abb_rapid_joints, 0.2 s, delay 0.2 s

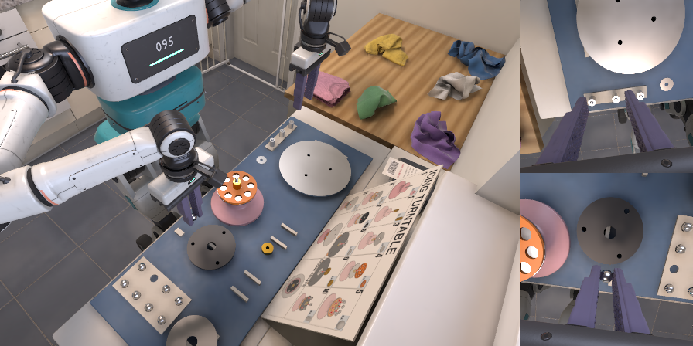R joints 89 47 -83 116 -88 97 -114, 402 -185 129, 0 -1 -100, 5 -100 1, 17. L joints 131 59 -121 119 -70 86 -123, 380 269 186, 0 0 -100, 6 -100 0, 50. Torso joints 332. Base. Camera 735 -376 746, -38 49 -78, 76 65 4
T_ROB_R: MoveAbsJ [88.7,46.9,-82.5,115.7,-88.0,96.6,-114.2], vmax, fine, tool0;
T_ROB_R: g_MoveTo 16.9;
T_ROB_L: MoveAbsJ [130.9,59.3,-120.7,119.4,-70.4,85.5,-122.9], vmax, fine, tool0;
T_ROB_L: g_MoveTo 50.1;
Set_torso [331.8];
Set_base [0.0,0.0,0.0];

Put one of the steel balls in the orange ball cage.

T_ROB_R: MoveAbsJ [92.3,30.3,-81.8,109.1,-84.9,98.2,-103.8], vmax, fine, tool0;
T_ROB_R: g_MoveTo 14.7;
T_ROB_L: MoveAbsJ [130.8,59.4,-120.7,119.5,-70.5,85.5,-123.0], vmax, fine, tool0;
